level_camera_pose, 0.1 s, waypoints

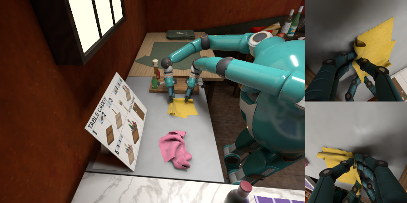R 98 689 910, 13 92 -37, 17 34 92, 0, tips 0 -12 145, 12 4 145, -12 5 147. L 189 689 903, -28 91 -30, -30 -38 -87, 0, tips 0 6 145, 12 -7 146, -12 -6 147. Base. Camera 711, -2 61 79, 100 4 0
R525672478513592463517534592000t500500500i500500500m500500500 L547672476472591470470462413000t500500500i500500500m500500500 B500500500

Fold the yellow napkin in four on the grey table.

R524672477513592464517534593020t500493501i500515502m500513500 L547672476472591470469462413020t500513500i500490501m500489500
